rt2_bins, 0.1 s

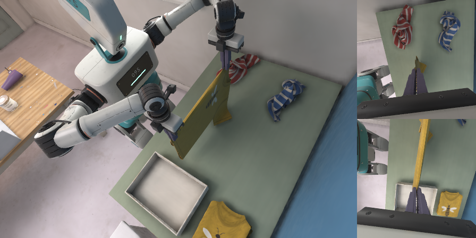R 437 -140 293, 0 0 -100, 100 -1 0, 4. L 440 251 292, 0 0 -100, 100 -1 0, 4. Base. Camera 770 -321 1004, -43 30 -85, 80 57 -20

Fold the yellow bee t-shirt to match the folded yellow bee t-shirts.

0 126 129 139 128 128 128 245 127 130 139 128 128 128 250 128 128 128
